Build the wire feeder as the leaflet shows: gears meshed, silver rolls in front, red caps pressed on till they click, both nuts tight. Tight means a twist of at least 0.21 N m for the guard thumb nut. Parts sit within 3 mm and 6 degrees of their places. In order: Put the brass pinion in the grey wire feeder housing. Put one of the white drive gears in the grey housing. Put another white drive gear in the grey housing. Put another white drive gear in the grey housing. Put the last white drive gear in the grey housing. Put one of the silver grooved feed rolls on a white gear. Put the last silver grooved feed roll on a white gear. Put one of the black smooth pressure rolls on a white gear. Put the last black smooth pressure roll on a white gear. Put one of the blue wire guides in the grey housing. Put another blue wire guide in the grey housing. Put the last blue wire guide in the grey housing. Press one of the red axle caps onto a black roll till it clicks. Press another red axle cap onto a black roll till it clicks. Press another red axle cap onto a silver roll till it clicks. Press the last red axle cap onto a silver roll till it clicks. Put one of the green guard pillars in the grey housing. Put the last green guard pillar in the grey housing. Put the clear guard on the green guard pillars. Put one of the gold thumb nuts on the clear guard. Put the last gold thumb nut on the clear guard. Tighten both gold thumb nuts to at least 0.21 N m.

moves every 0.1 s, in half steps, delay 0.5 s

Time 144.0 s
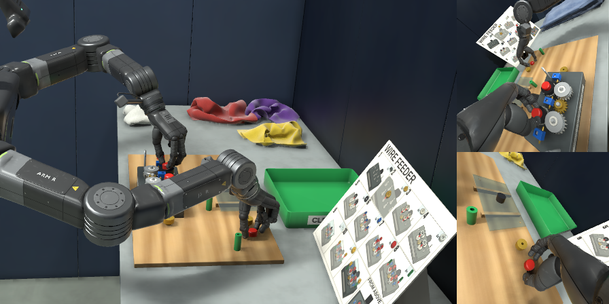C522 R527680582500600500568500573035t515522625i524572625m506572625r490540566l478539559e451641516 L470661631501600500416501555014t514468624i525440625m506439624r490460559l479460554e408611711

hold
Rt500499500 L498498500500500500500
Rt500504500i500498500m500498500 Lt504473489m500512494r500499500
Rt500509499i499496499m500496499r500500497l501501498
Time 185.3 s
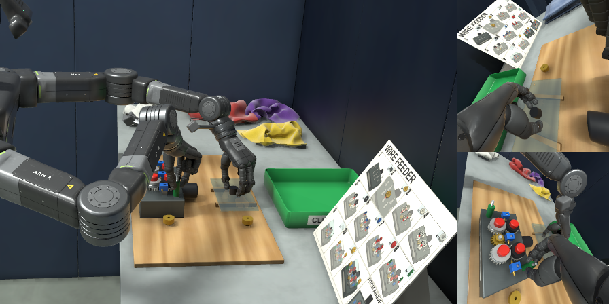C522 R479663603500600500554500584007t515534624i524555625m506556625r490543556l478542551e449636509 L516676629500600500427500568033t515477625i524429625m506429625r490460566l479461559e430626683

Rt501495500i500508500m500507500r500499501l500499501 Li500501499m500505500
Rt501494500i500509500m500509500r500499502 Lt500494498i499503499m500501499
Rt501497500m500507500r500498506l500499504 Lt501486497i499504499m500502499r500500498l500500498
Rt500499500m500503500r500499504 Lt502481495i499507498m499504497r500500497
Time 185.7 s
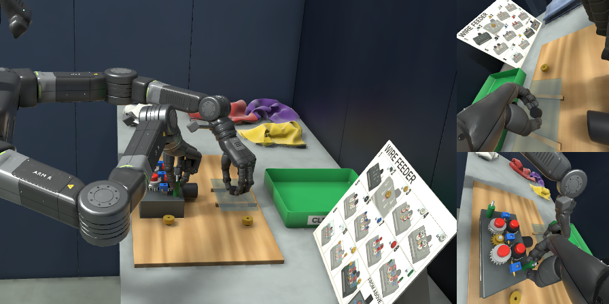C522 R479662604500600500554500584011t514532624i523557625m506558625r490543556l478542551e449636509 L516676630500600500427500568020t515470625i524435626m506435625r490460566l479461559e430626683

Rr500497505l501499506 Lm499506498l501500497
Rr500498504 Li499509497m500507497r500500497
Rl501499504 Lt501485496r500500497l501499498
Ll501499498
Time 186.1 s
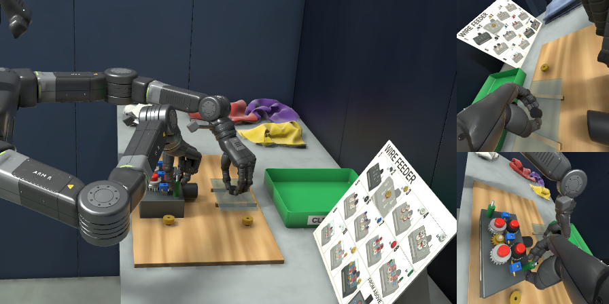C522 R479663604500600500554500584025t515526624i523565625m506566625r490542558l478541552e449636509 L516676630500600500427500568018t515470624i524437625m507437625r490460565l478461559e430626683

R498496500r500501501 Lt501484495r500500497l500500498
R498484500r500501501 Ll500500498
R498470500500502500500t500497500i501503500m500503500r500501501 L496494501
R496454499500516500500t500493500i501507500m500507500r500501501 L496478501t501488496i498507498m499504498r500499498l500499498
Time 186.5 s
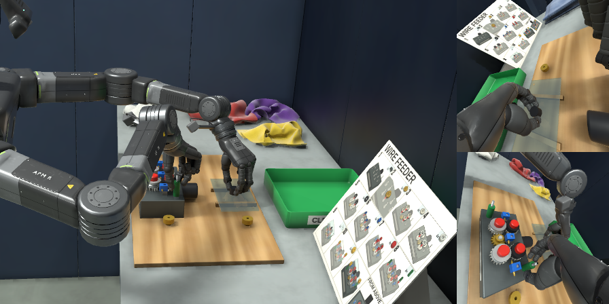C522 R479663603500600500554500584025t515526624i523566625m506567625r490539564l479539558e449636509 L516676630500600500427500568016t515468624i524437625m506438625r490460562l479460556e430626683

R495444493500530500500 L494458501t501488497l500499498
R492438480500538500500 L486434497r500499498
R489446465500538500500 L474422497m500505498r500499499l500499499
R488478452500540500500 L455414492t502485496i499508498m500506498e484450529
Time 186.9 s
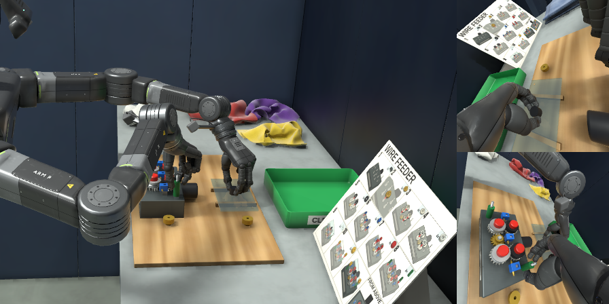C522 R479660603500600500555500584026t515526624i523567625m506567625r490540565l479539559e449635510 L516676630500600500427500568016t515468624i525437625m507437625r490460559l479460553e430626683

R487516448500540500500 L437418491t502484495i499509498r499499499
R489548457498538500500 L421428487t502483494i498510497m500507497r499499499
R491562467498538500500e490522481 L411438487r499499499
R494570480500540500500e495526495 L402450487
